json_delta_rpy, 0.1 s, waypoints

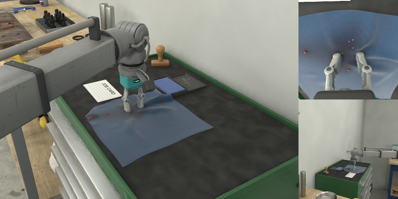R 453 -747 12, 0 0 -100, 1 -100 0, 28. Camera -209 -405 448, 75 -44 -49, -51 -86 -1

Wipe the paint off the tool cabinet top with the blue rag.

{"arm": {"position": {"x": -14.6, "y": 34.2, "z": 0.0}, "rotation": {"roll": 0.2, "pitch": 0.0, "yaw": -0.5}, "grip": 0.39}}
